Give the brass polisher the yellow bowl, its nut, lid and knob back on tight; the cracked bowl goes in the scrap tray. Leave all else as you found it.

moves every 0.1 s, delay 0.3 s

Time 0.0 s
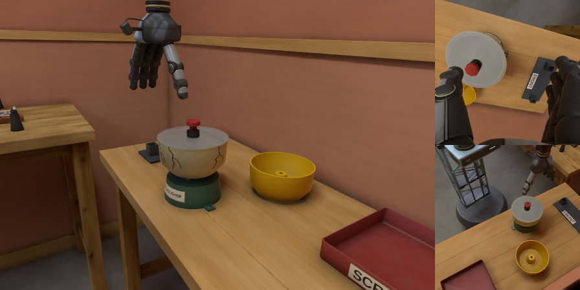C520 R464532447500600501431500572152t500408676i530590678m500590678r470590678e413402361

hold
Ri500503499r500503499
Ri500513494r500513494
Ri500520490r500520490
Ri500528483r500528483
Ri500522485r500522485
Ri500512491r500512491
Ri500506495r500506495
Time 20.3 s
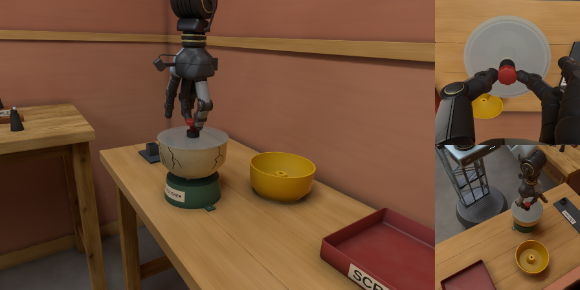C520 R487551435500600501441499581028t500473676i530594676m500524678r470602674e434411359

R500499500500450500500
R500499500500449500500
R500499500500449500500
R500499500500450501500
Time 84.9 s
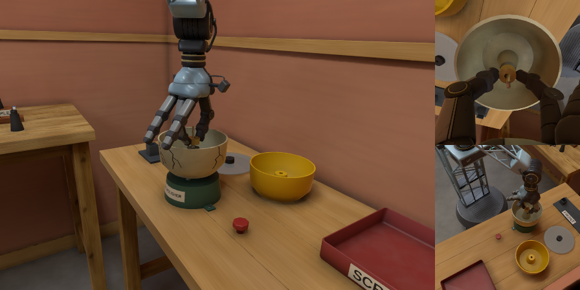C520 R487560435500600500440500420026t500474678i530626656m500523679r470626656e464431339

R514482528500507501500t500510495m500481493
R520491541500512501500t500513498m500481493
R525498549500515500500
R526503552500517499500
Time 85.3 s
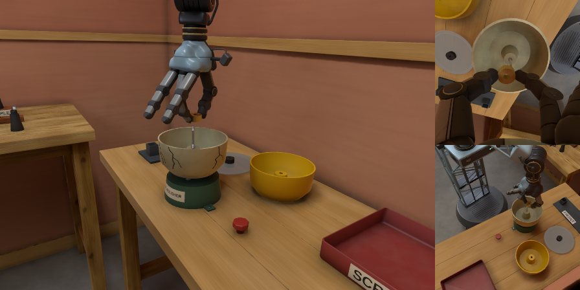C520 R488546437500600500438501421026t500472674i530626656m500522679r470626656e459426337

R526506553500518499500
R527508553500519499500e508534549
R527512552500519499500e507537549
R526516550500519499500e504539549
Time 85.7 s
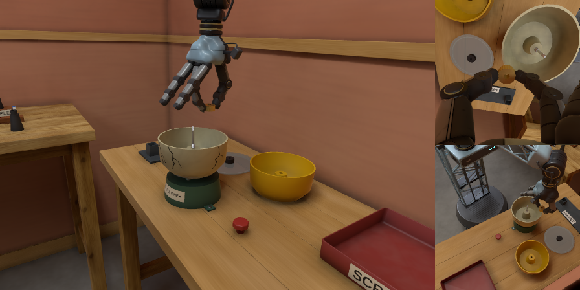C520 R497544455499600500425499434025t500473675i530626656m500522679r470626656e463434353

R523518546501518498500e501538546
R519519538501516498500
R513524525501512498500
R507533513501507499500
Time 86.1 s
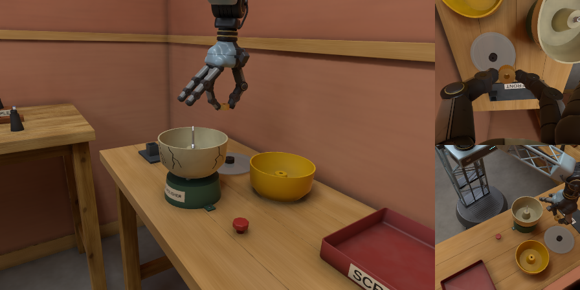C520 R508548476498600499410498456025t500473675i530626656m500522679r470626656e466449373

R503544505
R502553502
R500554501
R500549500
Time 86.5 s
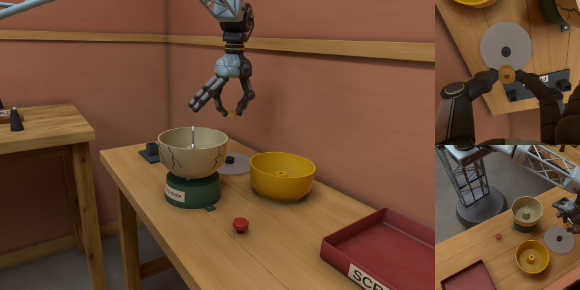C520 R514558487499600500404499473025t500473675i530626656m500522679r470626656e467462386

R500537500
R500525500
R500514500
hold
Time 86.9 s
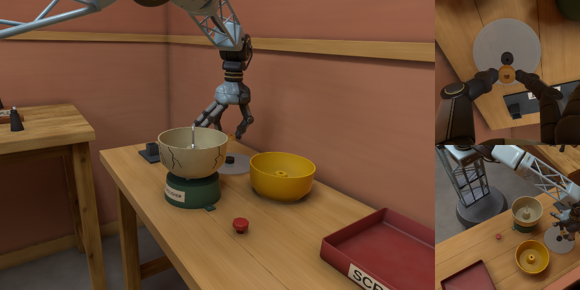C520 R514579488499600500404499473025t500473675i530626656m500522679r470626656e469472389

hold
hold
hold
R499506500
